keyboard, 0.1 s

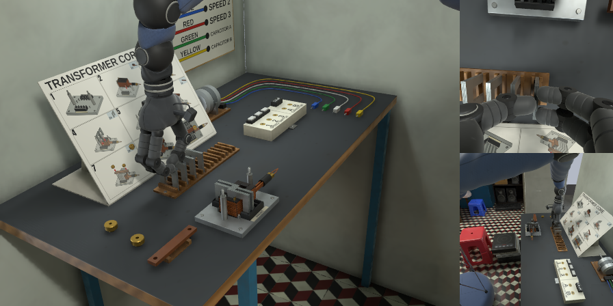R -161 510 925, 0 100 -1, -55 -1 -83, 0, tips 0 -12 158, 15 10 160, -15 10 160. Camera 1390, -2 46 89, 100 5 0

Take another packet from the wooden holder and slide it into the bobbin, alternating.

> r9 thumb 0 1 0
